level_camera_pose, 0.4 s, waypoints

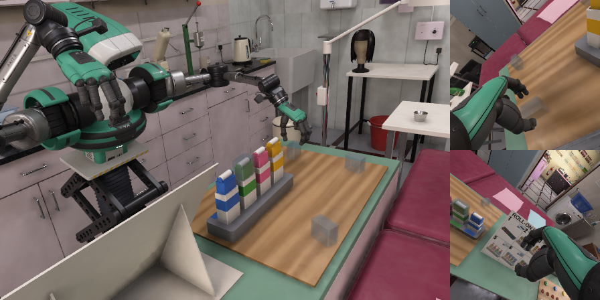R -257 188 641, 1 100 -1, 79 -1 -61, 38, tips 15 20 125, 24 73 125, 6 73 126, -10 41 66, -21 39 59. L 211 470 1109, 1 100 0, -79 1 61, 52, tips 15 -13 125, 24 -80 125, 6 -81 125, -10 -40 66, -22 -39 59. Base. Camera 546, -3 40 91, 100 9 0
R436547410501600499579499439038t500500500i500500500m500500500r500500500l500500500 L553618527501600500421501561052t500500500i500500500m500500500r500500500l500500500 B500500500

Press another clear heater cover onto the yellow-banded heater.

Rl500499501 L553623527501600501421500561044t500494500i500505500m500505500
